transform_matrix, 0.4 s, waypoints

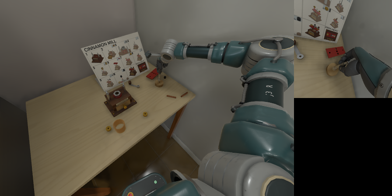R 630 -344 117, 0 0 -100, 95 -32 0, 0, tips 15 39 124, 24 55 125, 6 53 124, -10 40 60, -21 40 54. Base. Camera 124 -36 554, 59 -25 -77, -40 -92 0
matrix: 0.324 0.946 -0.003 0.630 0.946 -0.324 0.002 -0.344 0.001 -0.003 -1.000 0.117; gripper: 0.000; thumb: 0.015 0.039 0.124; index: 0.024 0.055 0.125; middle: 0.006 0.053 0.124; ring: -0.010 0.040 0.060; little: -0.021 0.040 0.054
base: 0.000 0.000 0.000

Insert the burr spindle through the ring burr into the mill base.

matrix: 0.366 0.931 -0.006 0.618 0.931 -0.366 -0.003 -0.263 -0.005 -0.004 -1.000 0.170; thumb: 0.016 0.050 0.119; index: 0.022 0.047 0.122; middle: 0.006 0.048 0.122; ring: -0.010 0.041 0.057; little: -0.021 0.041 0.052
